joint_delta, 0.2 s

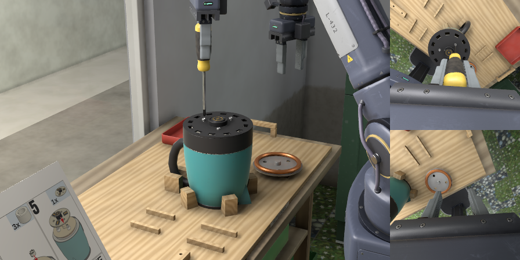R joints -38 21 -53 102 -3 60 15, 426 -290 254, 0 0 -100, -43 -90 0, 50. L joints -40 45 -14 59 -9 87 65, 520 -10 349, 1 2 -100, 58 -81 -1, 29. Torso joints 580. Base. Camera -36 1041 652, 45 -81 -38, -88 -48 -2

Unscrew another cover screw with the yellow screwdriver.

L532491563506460497229471 B500500500
